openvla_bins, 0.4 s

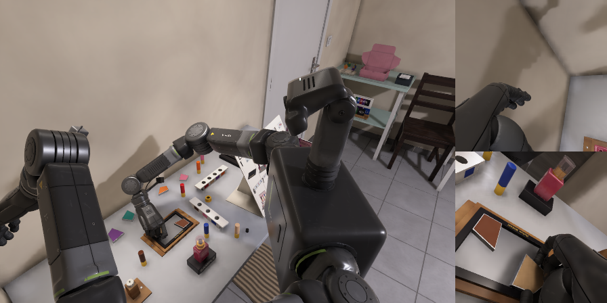R -271 319 1044, -2 81 58, 68 44 -59, 25, tips 17 20 106, 16 74 107, 6 45 62, -10 43 56, -22 42 51. L -367 154 527, -2 82 58, 100 -1 4, 96, tips 15 12 123, 21 -106 124, 4 -106 125, -13 -107 122, -28 -104 102. Base. Camera 1732, 1 -81 -58

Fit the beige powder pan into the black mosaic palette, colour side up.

128 128 128 128 128 128 59 128 124 129 127 132 129 128 128 128 128 128 128 128 128 128 128 128 128 128 128 128 255 128 128 128 128 128 128 128 128 128 128 128 128 128 128 128 128 128 128
